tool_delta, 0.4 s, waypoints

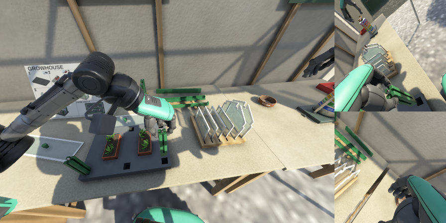R 489 180 325, 0 100 0, -23 0 97, 64, tips 15 7 124, 21 86 126, 4 86 125, -13 86 122, -27 89 109. L -20 281 194, 0 100 0, -98 0 -20, 8, tips 15 -31 125, 15 -64 125, 7 -45 62, -10 -43 56, -22 -42 50. Base. Head 7 37. Camera 492, -1 70 72, 100 2 0

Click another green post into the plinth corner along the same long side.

R501500500500500498500t500500500i500501500m500500500r500500500l500499500 L510498534500500509492t502478493i503520493m500501501r501501501l500500500 B500500500
